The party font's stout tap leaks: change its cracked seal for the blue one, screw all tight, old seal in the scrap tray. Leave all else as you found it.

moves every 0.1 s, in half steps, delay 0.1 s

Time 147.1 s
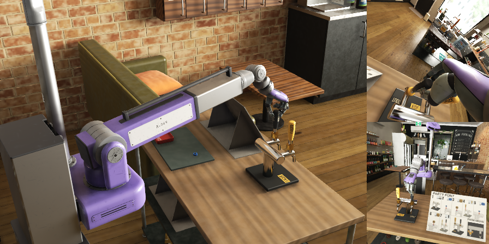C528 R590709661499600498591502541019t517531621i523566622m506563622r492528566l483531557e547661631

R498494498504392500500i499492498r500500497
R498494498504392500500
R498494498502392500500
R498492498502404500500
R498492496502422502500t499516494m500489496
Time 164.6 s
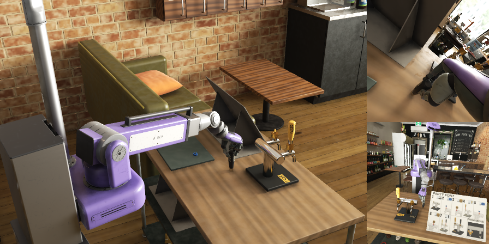C528 R544756660500600500593500536020t515528622i523563623m507563622r492529564l483531556e501700629

hold
hold
R500502498t503512497i499493499
R502506498500498500500t501505499i500497500m500499500r500500499
R502506496t500499500i500501500m500501500r500500499l500500499
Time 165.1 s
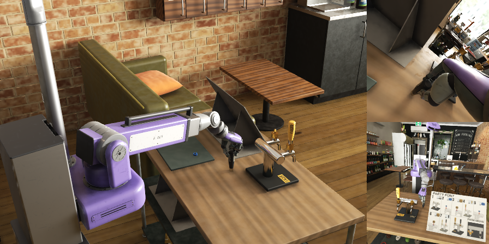C528 R544756660500600500593500537020t515528622i524564623m507563622r492529564l483531556e501701629

R500506496r499500500l499500500
R500504498500498500500m500501500r499500500l500500501
Rt500499500i500501500m500501500r500500501l500500501
Rt500498500i500502500m500502500r501500500l501500500
Rt500494500i500507500m500506500r500500502l501500502
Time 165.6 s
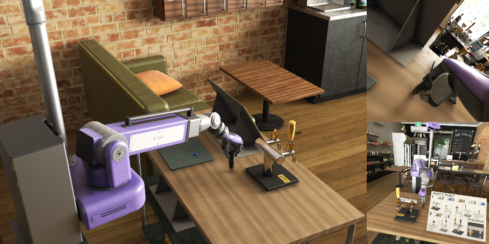C528 R544757660500600500593500538025t515526622i524566623m507565622r492529564l482531556e502701629

Rt500495500i500507500m500506501r500500503l500500505
Rt500498500m500505501r499501509l500500507
Rt500501500l500501509
R500500498r500501506l500501505
Rm500501500r500502504
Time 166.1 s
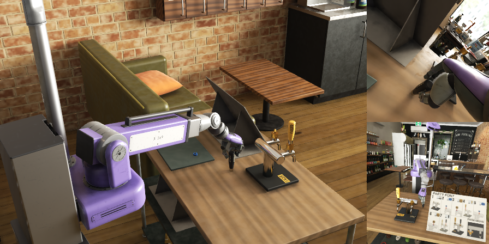C528 R544757660500600500593500538035t515522622i524573623m507571623r491530573l482531565e502701629

Rr500501503l500501502
Rr500501503l500501505
Ri500499500
hold
R500484498t500497500i500502500m500503500
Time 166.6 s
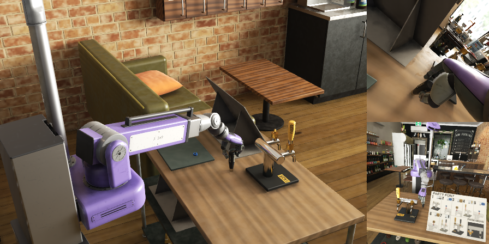C528 R544757660500600500593500538034t515523622i524572623m507572623r492531578l482533570e502702629

R500458498t500494500i500506500m500506500l500500501
R506436498500514500500
R514426498500536500500
R526426500500554500500
R540432500500562500500
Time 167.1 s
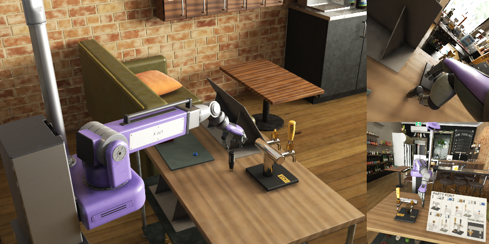C528 R547742660500600500599500516046t515517622i524578623m507578623r492531578l482532570e502689634

R554438500500564500500
R562446500498564500500
R568452499498564500500
R570456499498564500500
R572458497500564500500
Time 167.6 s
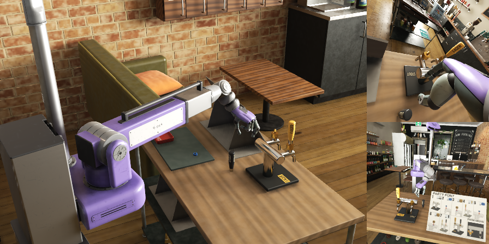C528 R563728660499600500591501459046t515517622i524578623m507578623r492531578l482532570e518678650

R574464497500564498500
R576466499498564498500
R576468499498564500500
R572476497498560500500
R564486498500550500500
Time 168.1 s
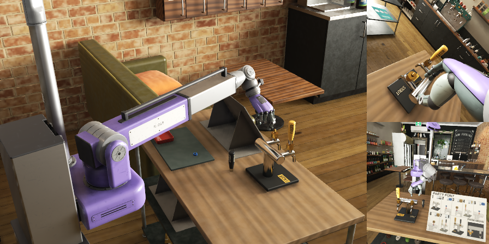C528 R582720660500600500554500416046t515517622i524578623m507578623r492531578l482532570e545671665

R546496498500536500500
R522502498500520500500
R506504498
hold
R500500498
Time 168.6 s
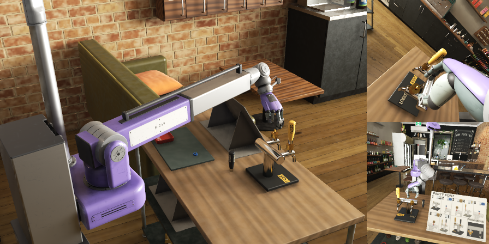C528 R589720660500600500538500408046t515517622i524578623m507578623r492531578l482532570e555671668

hold
hold
R504516500
R510536500
R508548500
R502546498
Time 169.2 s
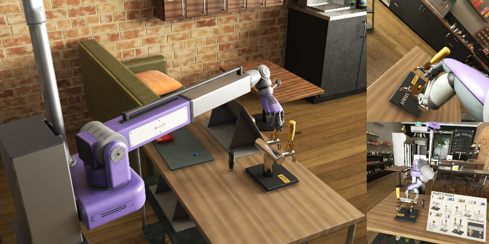C528 R590726661500600500538500408046t515517622i524578623m507578623r492531578l482532570e557677669

R500534496
R498522496
R500510498
R500502498
hold
